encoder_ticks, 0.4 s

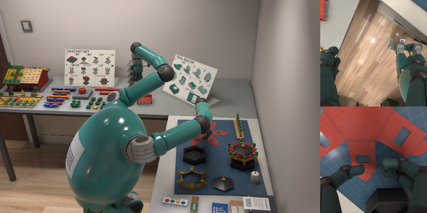R joints 123 20 -88 62 -81 80 -59, 547 94 787, -1 0 -100, 60 -80 0, 30, tips 0 -24 130, 12 23 130, -12 23 130. L joints 152 10 80 123 -131 -97 -18, 281 419 1056, 0 0 -100, 0 -100 0, 126, tips 0 75 145, 12 -74 147, -12 -74 147. Torso joints 354. Base. Camera -265 -1457 2008, 29 82 -50, 93 -36 -3
3445,2273,1046,2757,1129,2960,1377,30,0,-24,130,12,23,130,-12,23,130,3781,2158,2957,3447,558,940,1843,126,0,75,145,12,-74,147,-12,-74,147,354,0,0,2048

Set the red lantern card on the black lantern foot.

3435,2269,1040,2755,1121,2948,1399,30,0,-24,129,12,23,130,-12,23,130,3781,2158,2957,3447,558,940,1843,126,0,75,145,12,-74,147,-12,-74,147,354,0,0,2048
